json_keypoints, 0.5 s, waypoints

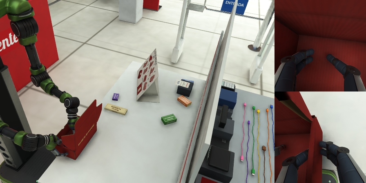R 513 -119 50, 55 18 -81, 12 -98 -14, 5, tips 0 -17 143, 12 5 145, -12 5 145. L 516 62 24, 38 8 -92, 6 -100 -7, 33, tips 0 25 146, 12 -24 146, -12 -26 147. Base. Camera 1169 -737 1261, -26 72 -65, 92 38 6
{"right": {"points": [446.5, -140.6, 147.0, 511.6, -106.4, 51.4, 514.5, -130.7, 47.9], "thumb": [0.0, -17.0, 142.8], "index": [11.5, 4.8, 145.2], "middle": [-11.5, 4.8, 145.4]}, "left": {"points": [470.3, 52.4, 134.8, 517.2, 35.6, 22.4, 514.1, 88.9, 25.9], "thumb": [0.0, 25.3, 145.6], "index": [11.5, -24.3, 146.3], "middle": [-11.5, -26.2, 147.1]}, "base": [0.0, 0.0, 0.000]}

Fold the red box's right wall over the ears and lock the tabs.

{"right": {"points": [447.0, -139.9, 145.8, 512.1, -107.1, 50.0, 514.5, -126.7, 47.0], "thumb": [0.0, -3.7, 136.3], "index": [11.5, -12.8, 135.8], "middle": [-11.5, -13.0, 136.0]}, "left": {"points": [469.7, 52.8, 120.1, 515.7, 38.6, 7.3, 512.7, 88.8, 11.1], "thumb": [0.0, 21.7, 143.7], "index": [11.5, -20.3, 145.3], "middle": [-11.5, -23.3, 145.7]}, "base": [-0.1, -0.1, 0.000]}
